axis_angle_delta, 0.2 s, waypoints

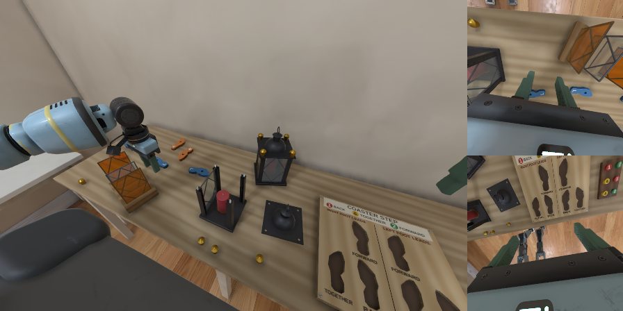R 437 -268 405, 0 0 -100, 0 -100 0, 110. L 434 468 192, -1 0 -100, 18 98 -1, 42. Base. Head 23 40. Camera 171 33 592, 70 30 -65, 39 -92 0

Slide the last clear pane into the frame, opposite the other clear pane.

right position: 0.0 0.0 0.0
left position: -1.6 5.7 0.0; rotation: 0.00 0.00 -1.00 3.0
